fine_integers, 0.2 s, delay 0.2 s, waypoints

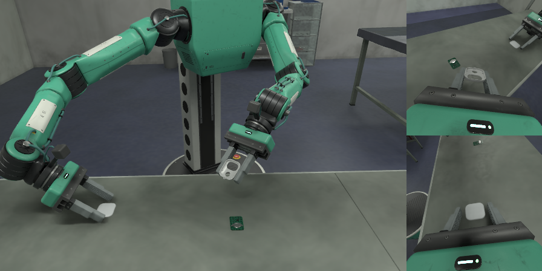R 583 -632 15, 37 68 -64, 88 -48 0, 62. L 689 -349 68, 28 -77 -58, -94 -34 0, 42. Camera 1183 -674 483, -78 41 -47, 48 88 -3
58318,-63192,1535,-21560,-12829,-10090,6248,68868,-34873,6793,19629,-13795,10155,4158

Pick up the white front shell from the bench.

58242,-63175,1099,-21627,-12675,-10058,6254,68824,-34822,6842,19632,-13779,10239,3135
